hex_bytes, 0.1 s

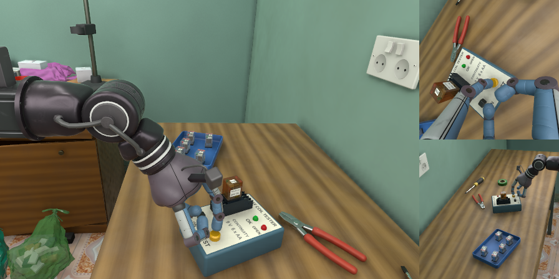R 22 327 360, 57 82 5, -75 55 -36, 9, tips 0 0 147, 16 9 108, -17 9 108. Camera 405, 2 42 91, 100 -4 0

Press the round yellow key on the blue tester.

7FD8178187CA7EB80BEEA800800800800800800800800800
